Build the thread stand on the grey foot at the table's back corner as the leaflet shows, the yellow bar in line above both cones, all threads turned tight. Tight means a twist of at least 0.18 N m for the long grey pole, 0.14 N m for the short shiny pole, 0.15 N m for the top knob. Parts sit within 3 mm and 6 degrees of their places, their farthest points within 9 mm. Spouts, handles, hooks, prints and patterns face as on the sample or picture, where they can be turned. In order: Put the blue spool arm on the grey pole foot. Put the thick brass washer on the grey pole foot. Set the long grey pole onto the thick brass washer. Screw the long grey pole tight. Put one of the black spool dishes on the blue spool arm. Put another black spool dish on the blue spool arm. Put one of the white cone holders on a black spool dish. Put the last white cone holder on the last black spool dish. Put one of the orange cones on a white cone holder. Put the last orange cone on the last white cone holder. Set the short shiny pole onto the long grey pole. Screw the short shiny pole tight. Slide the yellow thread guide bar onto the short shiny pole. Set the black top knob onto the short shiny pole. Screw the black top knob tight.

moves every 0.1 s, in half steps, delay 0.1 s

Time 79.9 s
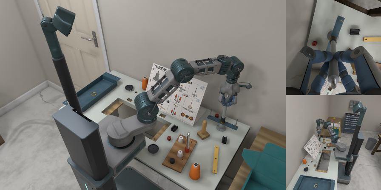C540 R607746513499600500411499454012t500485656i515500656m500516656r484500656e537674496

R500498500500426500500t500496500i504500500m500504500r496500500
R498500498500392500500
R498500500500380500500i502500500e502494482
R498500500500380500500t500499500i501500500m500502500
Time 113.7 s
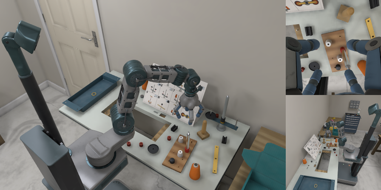C540 R548745489500600500502500400084t500448658i551500657m500551657r449500657e481657473

hold
hold
R485502495501500496500
R466504487504500491500
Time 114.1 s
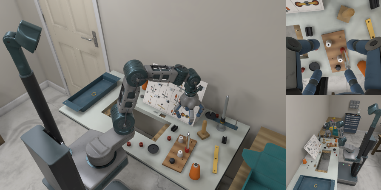C540 R548745489501600501502500400084t500448658i551500657m500551657r449500657e480656473

R443510480507502485500
R429518477508502481500
R421530477511502478500
R416540480510502480500
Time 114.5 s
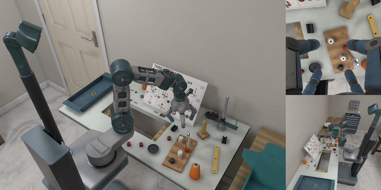C540 R534749485515599507502507400084t500448658i551500657m500551657r449500657e460653469

R424546484506504489500
R435546488503504497500e449502518
R441546490e467500538
R433552490498502508500e485498542
